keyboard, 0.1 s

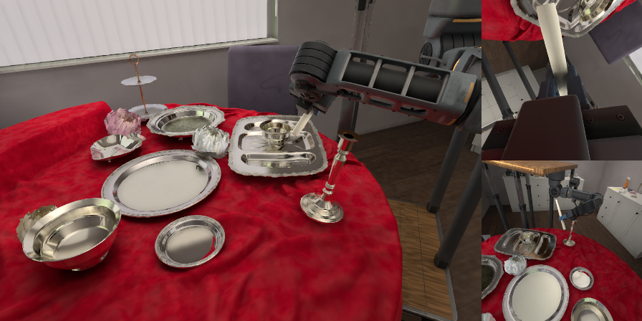R 173 262 699, 22 62 75, -78 -36 52, 18. Camera 535, -3 51 86, 100 5 0

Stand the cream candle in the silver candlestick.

> d8 r10 s9 i3 q2 l2 x18
